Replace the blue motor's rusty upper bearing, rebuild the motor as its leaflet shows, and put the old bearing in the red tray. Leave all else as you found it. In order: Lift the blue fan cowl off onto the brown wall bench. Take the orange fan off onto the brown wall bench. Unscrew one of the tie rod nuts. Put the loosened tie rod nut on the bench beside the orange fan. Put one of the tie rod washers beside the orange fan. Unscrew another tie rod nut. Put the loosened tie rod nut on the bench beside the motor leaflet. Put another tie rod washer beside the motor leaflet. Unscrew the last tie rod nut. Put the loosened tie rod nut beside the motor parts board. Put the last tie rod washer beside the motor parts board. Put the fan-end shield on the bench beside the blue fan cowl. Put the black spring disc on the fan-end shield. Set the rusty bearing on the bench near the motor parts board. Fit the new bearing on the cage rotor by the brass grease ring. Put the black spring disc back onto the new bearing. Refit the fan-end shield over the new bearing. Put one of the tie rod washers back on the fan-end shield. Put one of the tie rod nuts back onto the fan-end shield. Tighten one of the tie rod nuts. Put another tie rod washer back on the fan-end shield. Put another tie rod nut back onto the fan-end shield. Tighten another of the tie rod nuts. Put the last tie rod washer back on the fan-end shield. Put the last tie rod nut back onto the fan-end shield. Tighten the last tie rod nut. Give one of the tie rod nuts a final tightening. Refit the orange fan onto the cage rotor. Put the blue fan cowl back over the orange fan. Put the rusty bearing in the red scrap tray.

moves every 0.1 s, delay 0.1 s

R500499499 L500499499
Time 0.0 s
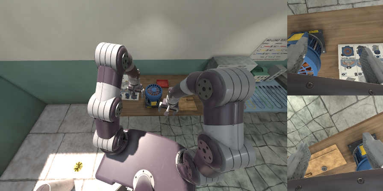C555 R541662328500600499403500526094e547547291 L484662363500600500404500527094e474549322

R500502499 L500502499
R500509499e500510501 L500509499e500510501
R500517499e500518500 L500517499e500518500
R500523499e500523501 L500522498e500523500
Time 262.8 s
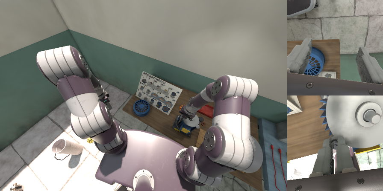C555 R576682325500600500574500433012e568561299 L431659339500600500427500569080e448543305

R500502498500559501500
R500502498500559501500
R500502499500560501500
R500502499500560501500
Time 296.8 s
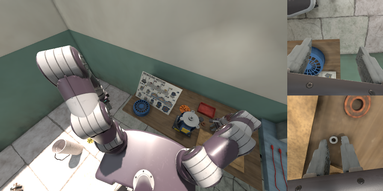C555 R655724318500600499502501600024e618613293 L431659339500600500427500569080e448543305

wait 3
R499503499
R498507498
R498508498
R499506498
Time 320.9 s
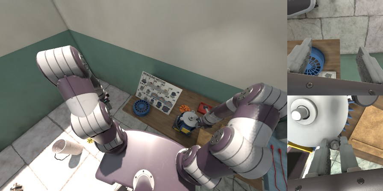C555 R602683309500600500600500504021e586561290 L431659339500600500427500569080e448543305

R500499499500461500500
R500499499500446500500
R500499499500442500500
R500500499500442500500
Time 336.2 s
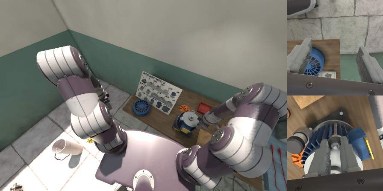C555 R602684309500600500436500423021e586561290 L431659339500600500427500569080e448543305

R500499499500441500500
R499499499500441500500
R500499499500441499500
R500500499500447499500
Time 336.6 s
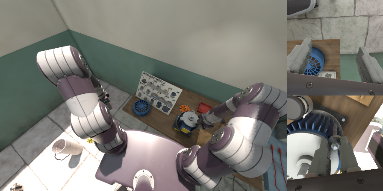C555 R601684309500600500518500402021e586561290 L431659339500600500427500569080e448543305

R500499499500468500500
R500499499500489500500
hold
hold
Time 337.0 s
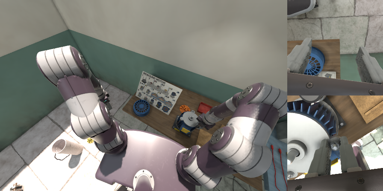C555 R602684309500600500555500416021e586561290 L431659339500600500427500569080e448543305

R500499499500501500479
hold
hold
hold
R500499499501505500500
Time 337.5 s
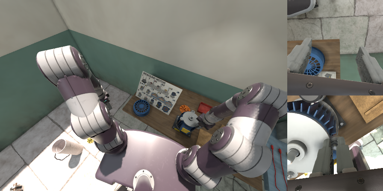C555 R602684309500600500554499416012e586561290 L431659339500600500427500569080e448543305

R500499499501525500500
R500499499501546500500
R500499499500555501500
R500499499500556501500
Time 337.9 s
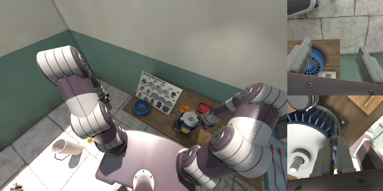C555 R602684309500600500521500402012e586561290 L431659339500600500427500569080e448543305

R500499499501556500500
R500499499500556500500
R500499499500556500500
R500499499500556500500
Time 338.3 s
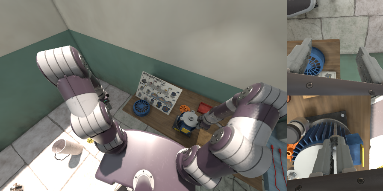C555 R602684309500600500442500418012e586561290 L431659339500600500427500569080e448543305

R500499499501557500500
R500499499501557500500
R500499499501556500500
R500499499500556500500
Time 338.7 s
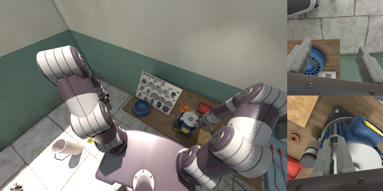C555 R602684309500600500401500489012e586561290 L431659339500600500427500569080e448543305

R500499499500557501500
R500499499501557501500
R500499499501556500500
R500499499501556500500
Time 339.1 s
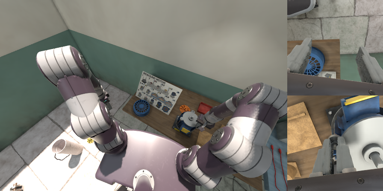C555 R602684309500600500425500566012e586561290 L431659339500600500427500569080e448543305

R500499499501556500500
R500499499501554500500
R500499499501543500500
R500499499501532500500
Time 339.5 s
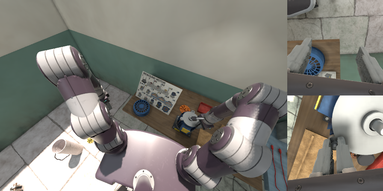C555 R602684309500600500497500600012e586561290 L431659339500600500427500569080e448543305

R500499499500527500500
R500499499500526500500
R500499499500525500500
R500499499501525500500
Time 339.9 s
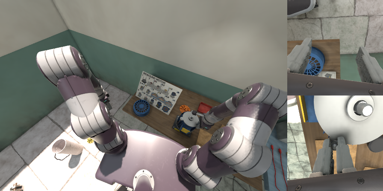C555 R602684309500600500540500592012e586561291 L431659339500600500427500569080e448543305

R500499499501526500500
R500499499500526500500
R500499499500526500500
R500499499500525500500
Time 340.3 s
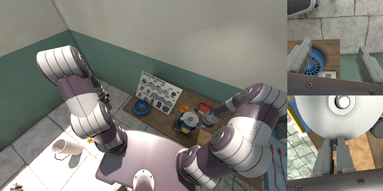C555 R602684309500600500571500571012e586561291 L431659339500600500427500569080e448543305

R500499499501519500500
R500499499500493500500
hold
hold
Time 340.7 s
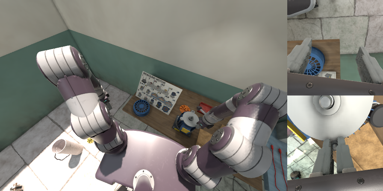C555 R602684309500600500582500558012e586561291 L431659339500600500427500569080e448543305

R500499499500499500500
hold
R500499499500499500515
R500499499500499500510
hold
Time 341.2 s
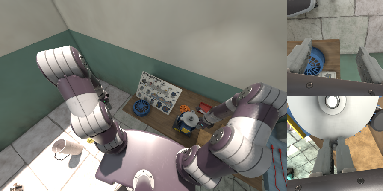C555 R602684309500600500579500562021e586561291 L431659339500600500427500569080e448543305

hold
R500496499
R499488499
R499483499500496500500
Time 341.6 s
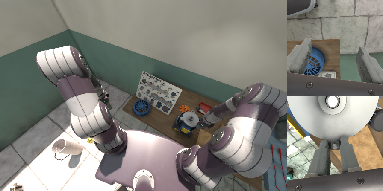C555 R602683309500600500578500562022e586561290 L431659339500600500427500569080e448543305

R500484500500486500500
R500487502500474500500
R500489506500463500500
R500490508500456501500
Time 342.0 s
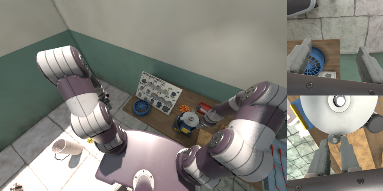C555 R602677310500600500564500577022e583557288 L431659339500600500427500569080e448543305

R500492510500453501500
R500494511500452500500
R500495511500451500500
R500496510500451500500
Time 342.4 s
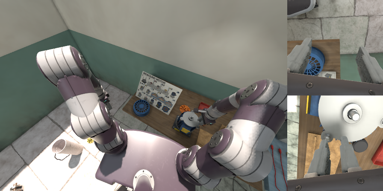C555 R602674314500600500502500600022e582555288 L431659339500600500427500569080e448543305

R500497510500451500500
R500498510500451500500
R500499510500451500500
R500499510500451500500
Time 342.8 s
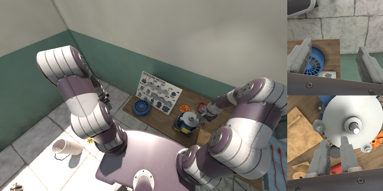C555 R602673319500600500434500575022e581556290 L431659339500600500427500569080e448543305

R500499510500451500500
R500499509500451500500
R501499509501451500500
R500500509501452500500
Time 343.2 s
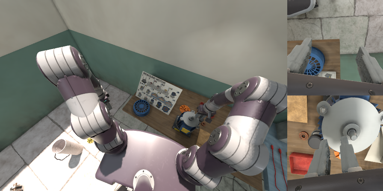C555 R602672324500600499401500512022e581557292 L431659339500600500427500569080e448543305

R500501510500452500500
R500501510500451499500
R500501509501451499500
R500501509501451500500
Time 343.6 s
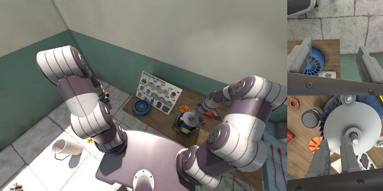C555 R602673328500600499418500443022e581559295 L431659339500600500427500569080e448543305

R500501510500451500500
R500502511500451500500
R500503511500451500500
R500504511500451500500
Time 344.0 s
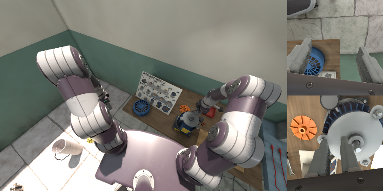C555 R602674333500600500477499403022e581561298 L431659339500600500427500569080e448543305

R500504511501452500500
R500505510501455500500
R500506509501461499500
R500509506501471500500
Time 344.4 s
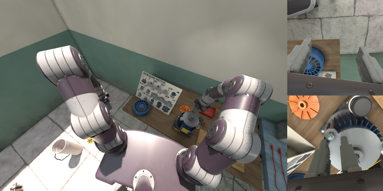C555 R602676338500600500546500411022e582564301 L431659339500600500427500569080e448543305

R500512503501484500500
R500513499500494500500
R500511498500498500500
R500508499
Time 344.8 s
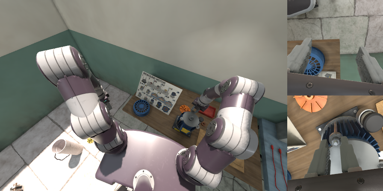C555 R602681340500600500569500427022e583568304 L431659339500600500427500569080e448543305

hold
hold
hold
hold
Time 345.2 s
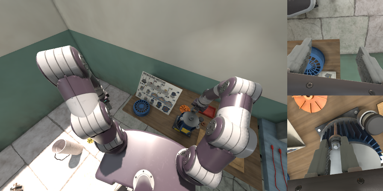C555 R602683340500600500569500428022e583569305 L431659339500600500427500569080e448543305

R500500499500500500478
hold
hold
hold
R499499499500502500500
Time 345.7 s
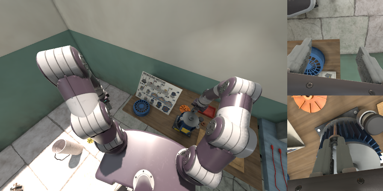C555 R602683340500600500569500428012e583569305 L431659339500600500427500569080e448543305

R499499499500519500500
R499499499500541500500
R499499499500553500500
R499499499500556500500
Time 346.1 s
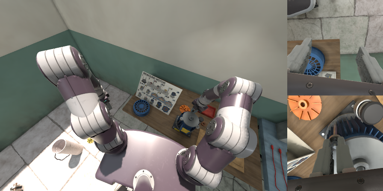C555 R602683340500600500536500407012e583569305 L431659339500600500427500569080e448543305

R499499499500556500500
R499499499500556500500
R499499499500556500500
R499499499500557500500
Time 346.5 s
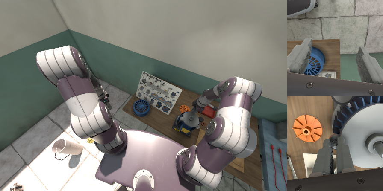C555 R602683340500600500455500411012e583569305 L431659339500600500427500569080e448543305

R499499499500557500500
R499499499501556500500
R499499499501556500500
R499499499501556500500
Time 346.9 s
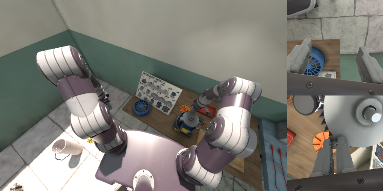C555 R602683340500600500403500474012e583569305 L431659339500600500427500569080e448543305

R499499499500556501500
R499499499500557501500
R499499499500556500500
R499499499501556500500
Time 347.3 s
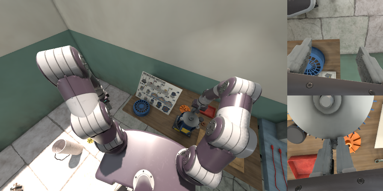C555 R602684340500600500416500554012e583569305 L431659339500600500427500569080e448543305

R499499499501557500500
R499499499501556501500
R499499499501546501500
R499499499501534501500
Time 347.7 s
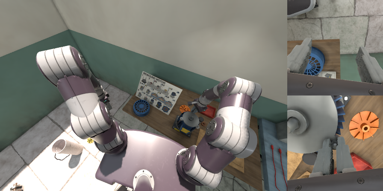C555 R602684340500600500482500598012e583569305 L431659339500600500427500569080e448543305

R499499499500527500500
R499499499500525500500
R499499499500525500500
R499498499501526500500
